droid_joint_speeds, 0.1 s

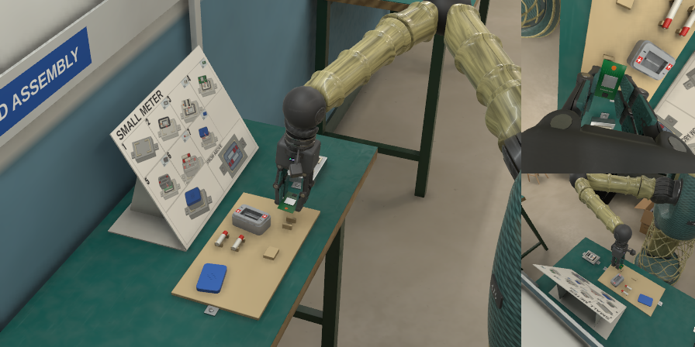R joints 146 81 32 133 88 82 -17, 521 -417 874, 9 -6 -99, 91 -41 11, 35. Torso joints 543. Camera 613 988 1936, -1 -81 -58, -100 2 -1

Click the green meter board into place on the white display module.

[0.28, 0.71, 0.03, 0.27, -0.85, 0.53, -0.21, 0.78, 0.001]
